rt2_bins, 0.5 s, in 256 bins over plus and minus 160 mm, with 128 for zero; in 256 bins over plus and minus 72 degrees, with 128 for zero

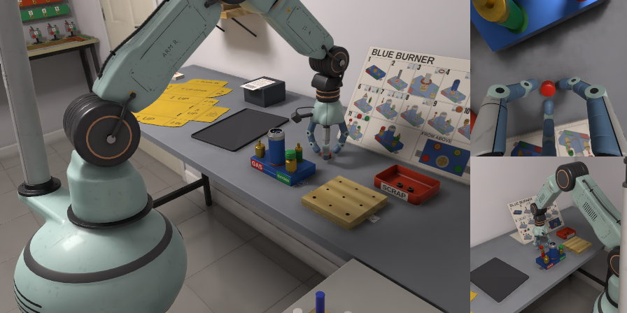R 514 -171 882, -1 0 -100, 89 46 -1, 40, tips 0 -28 146, 24 14 147, -24 14 147. Base. Camera -367 -664 1404, 64 61 -46, 65 -75 -9

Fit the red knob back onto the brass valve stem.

0 128 128 124 128 128 128 199 128 131 129 124 126 128 131 125 128 128 128 128
